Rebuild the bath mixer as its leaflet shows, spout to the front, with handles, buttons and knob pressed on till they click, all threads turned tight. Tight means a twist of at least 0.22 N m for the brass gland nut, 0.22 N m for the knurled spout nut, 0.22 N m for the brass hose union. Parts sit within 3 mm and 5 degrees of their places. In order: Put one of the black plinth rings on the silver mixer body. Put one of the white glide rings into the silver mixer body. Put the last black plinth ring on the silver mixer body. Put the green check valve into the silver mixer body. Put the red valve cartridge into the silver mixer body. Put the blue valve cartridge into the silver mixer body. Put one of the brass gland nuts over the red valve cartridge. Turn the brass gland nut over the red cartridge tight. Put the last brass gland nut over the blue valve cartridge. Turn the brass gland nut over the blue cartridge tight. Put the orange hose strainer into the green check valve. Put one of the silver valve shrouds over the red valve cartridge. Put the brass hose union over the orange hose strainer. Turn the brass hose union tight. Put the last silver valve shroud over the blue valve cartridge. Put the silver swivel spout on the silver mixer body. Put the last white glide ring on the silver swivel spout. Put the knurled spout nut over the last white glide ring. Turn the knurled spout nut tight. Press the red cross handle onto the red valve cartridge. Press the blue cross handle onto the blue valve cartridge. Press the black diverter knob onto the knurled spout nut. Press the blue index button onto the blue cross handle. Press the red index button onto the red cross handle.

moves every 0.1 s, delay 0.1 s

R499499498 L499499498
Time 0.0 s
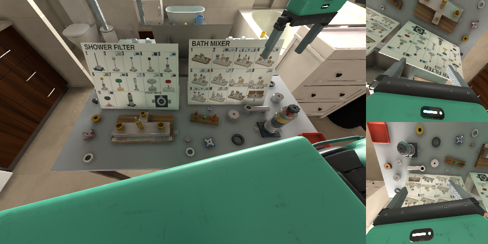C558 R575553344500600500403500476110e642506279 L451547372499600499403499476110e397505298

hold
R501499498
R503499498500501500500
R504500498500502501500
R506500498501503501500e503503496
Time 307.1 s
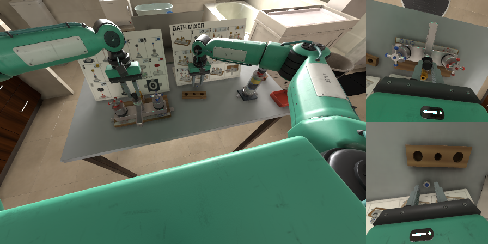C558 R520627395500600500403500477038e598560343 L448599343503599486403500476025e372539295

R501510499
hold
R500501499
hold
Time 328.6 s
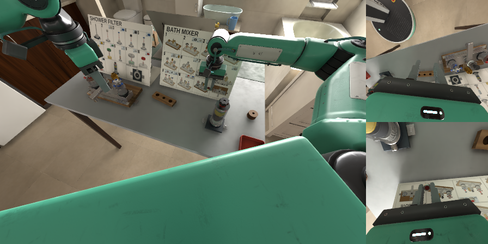C558 R532612370500600500404500528018e617552332 L436570326500600500431500572036e358531278

hold
B501503501
B506511506
R499499500 B513522512
B519534517
B523544522
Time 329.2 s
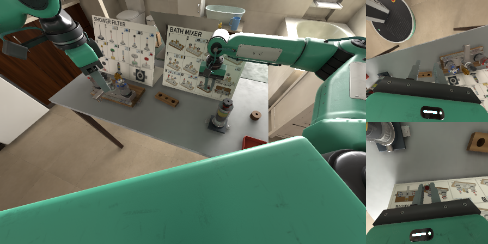C558 R531612371499600500404499528018e612552335 L436570326499600501431499572036e353532277

R497499498500500499500 B526551526
B529555528
B529556528
B528555528
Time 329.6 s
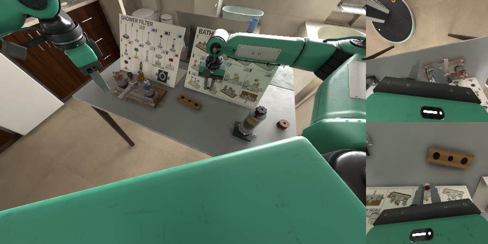C558 R532612370500600500404500528018e617552333 L436570326500600500431500572036e358532277

R500499499 B526549526
B523542522
B517531516
B510520510
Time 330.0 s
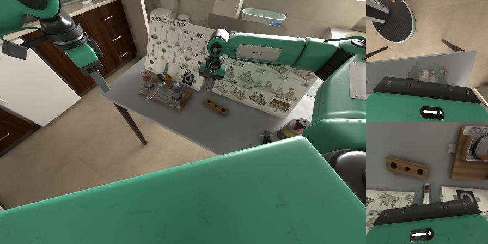C558 R533612370501600500404501528018e618552332 L437570326500600500431500572036e360531277

hold
hold
hold
hold
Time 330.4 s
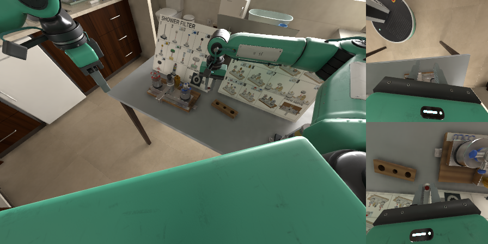C558 R532612370500600500404500528018e617552333 L437570326500600501431499572036e358531278

hold
hold
hold
hold
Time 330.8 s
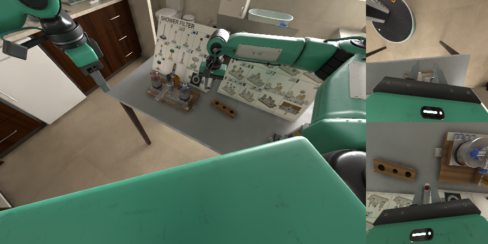C558 R532612370500600500404500528018e617552333 L436570326500600500431500572036e359531278

R491491501500501500500
R479482504499502501500
R467473506498504501500
R459468507497505501500
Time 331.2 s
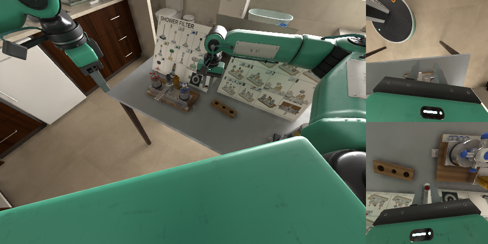C558 R528608371500600499404500529018e613551335 L436570326500600500431499572036e358531278

R456464508497505501500
R455464508498504501500
R454469509498505501500
R451473510498505501500e451486515
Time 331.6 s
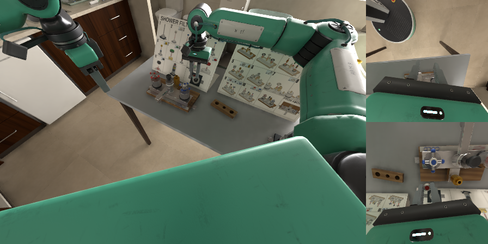C558 R510595375498600495407500536018e598545343 L436570326500600500431500572036e359531278

R448482510498505502500e449490513
R446489510498505502500e446494511
R446497511498505502500
R446503511498505502500
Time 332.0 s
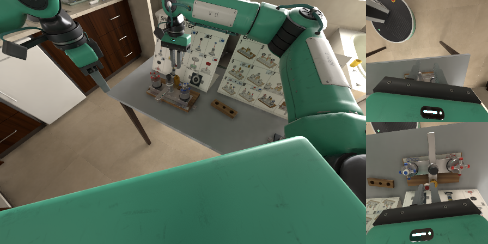C558 R485586380496599491410500543018e570541349 L436570326500600500431500572036e359531278

R448509511498505502500
R454512510499505501500
R471516506
R489518502
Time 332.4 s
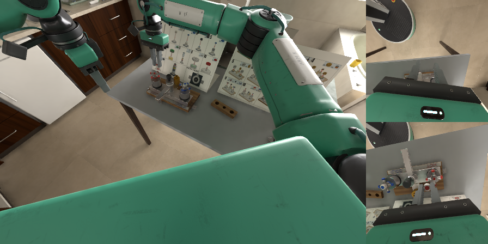C558 R465590385494599487413501550018e551544350 L436570326500600500431500572036e359531277

R500511500 L502499499
R503504499500500501500
R502500499
hold
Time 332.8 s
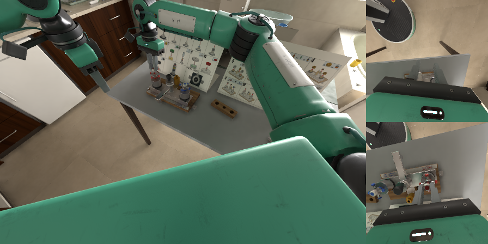C558 R463594385493599488413500550018e551545350 L436570326500600500431500572036e359531277

hold
hold
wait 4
R501501499
R500503500
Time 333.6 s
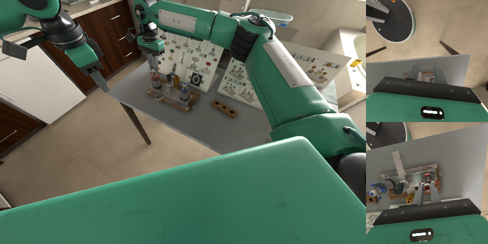C558 R463594385493599488413500550018e551545350 L436570326500600500431500572036e359531277

R500504500
R500504500
R501504499
R501504499
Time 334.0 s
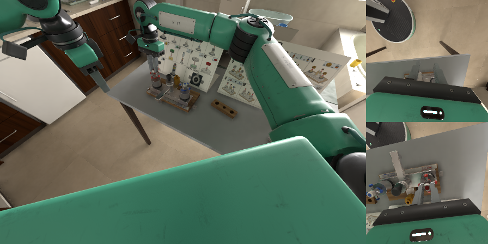C558 R463596385493599488413500550018e550546350 L436570326500600500431500572036e359531277

R501504499
R501504499
R501504499
R501505499
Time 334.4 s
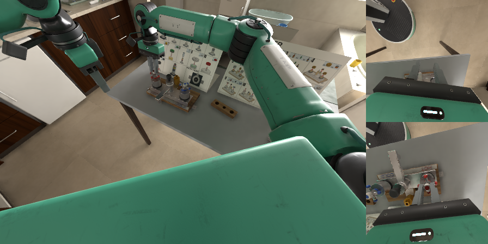C558 R463598385493599488413500550018e550547350 L436570326500600500431500572036e359531277

R501505499
R501507499
R502509500
R502510500
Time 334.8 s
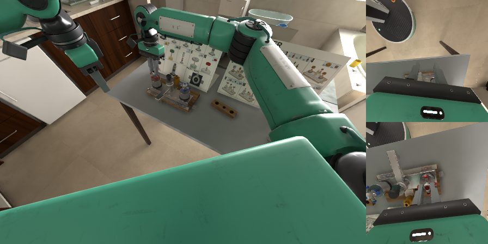C558 R462599386493599488413500550018e550548351 L436570326500600500431499572036e359532278

R502512500
R501500500500500500500
hold
hold
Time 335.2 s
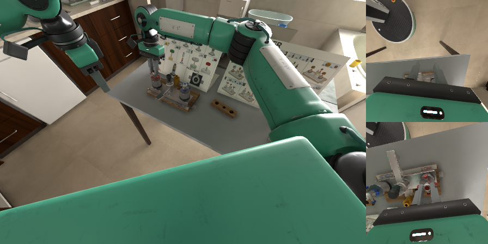C558 R462599386492599488413499550018e550548351 L436570326500600500431500572036e359532278

hold
hold
hold
R501499500500500500511
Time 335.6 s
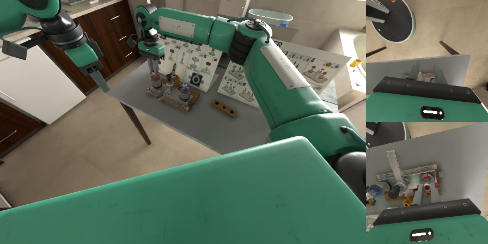C558 R462599385493599488413500550018e550548351 L436570326500600500431500572036e359531278

hold
R501499499
R501491498
R502480498
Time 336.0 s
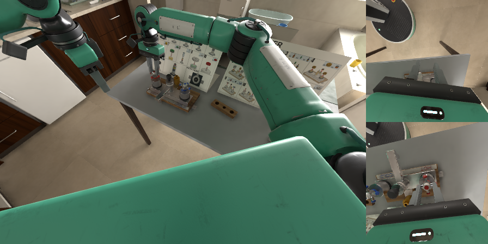C558 R463599385493599488413500550029e550548350 L436570326500600500431500572036e359531277

R502466499501498499500
R501455500503495498500
R500448499505492498500
R501447499505490498500
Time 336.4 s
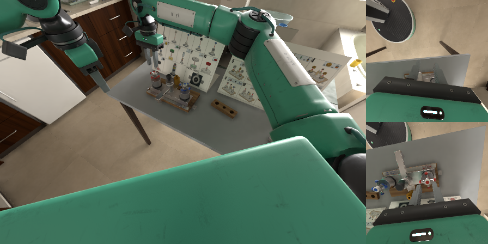C558 R463587386494599489412500547029e549541349 L436570326500600500431500572036e359531277

R502448501505490497500
R502450501506490497500
R501460500505492498500
R502473500503494499500
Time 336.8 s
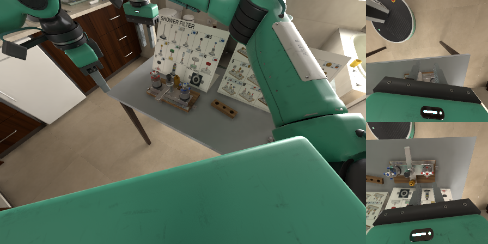C558 R463565386499600497406500534029e545529346 L436570326500600500431500572036e359531277

R502486500
hold
hold
hold
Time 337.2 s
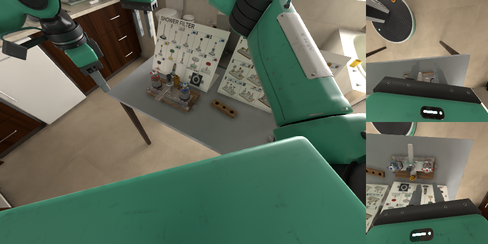C558 R463558386500600500404500528029e544525345 L436570326500600500431500572036e359531277

hold
hold
R502499499
R503499498
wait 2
R501499499
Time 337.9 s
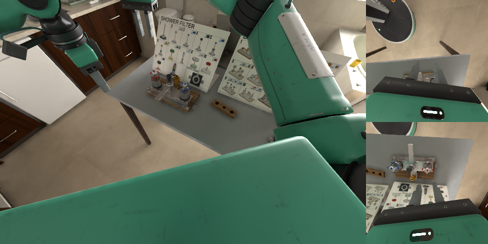C558 R463558386500600500404500529029e544525345 L436570326500600500431500572036e359531277

hold
hold
hold
hold
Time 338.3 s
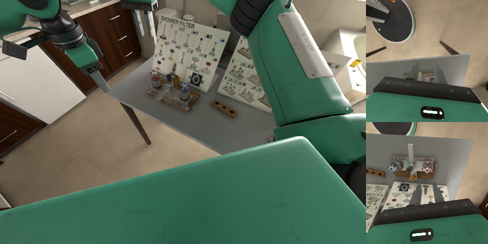C558 R463558386500600500404500529029e544525345 L436570326500600500431500572036e359531277

hold
hold
hold
hold
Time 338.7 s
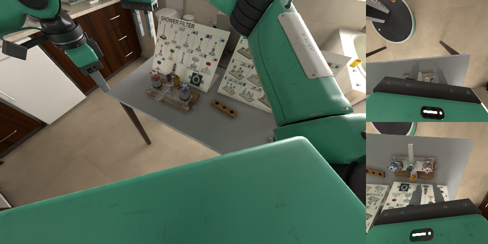C558 R463558386500600500404500529029e544525345 L436570326500600500431500572036e359531277

done
